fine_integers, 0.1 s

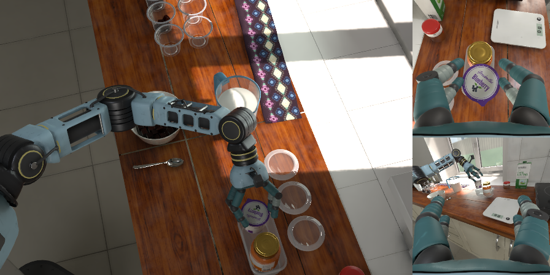R 436 -50 1062, 26 96 -7, 95 -27 -14, 112, tips 19 -66 131, 19 66 131, -19 66 131, -19 -66 131. L 544 451 1005, 51 -46 -73, -66 -75 2, 53, tips 19 35 131, 19 -35 131, -19 -39 131, -19 39 131. Camera 729 -32 2240, -27 42 -86, 86 51 -3
43580,-5013,106220,-15126,-9945,-12594,11170,1858,-6584,13116,1857,6569,13122,-1857,6569,13122,-1857,-6568,13122,54406,45055,100453,25185,-9401,9948,5345,1858,3504,13085,1857,-3461,13082,-1857,-3879,13126,-1857,3869,13123

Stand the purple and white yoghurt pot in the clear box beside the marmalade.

43554,-5039,106228,-15100,-9947,-12600,11170,1858,-6583,13117,1857,6567,13122,-1857,6567,13122,-1857,-6567,13123,54896,45124,100197,25231,-9509,10016,5373,1858,3523,13087,1857,-3514,13076,-1857,-1379,12626,-1857,1369,12623
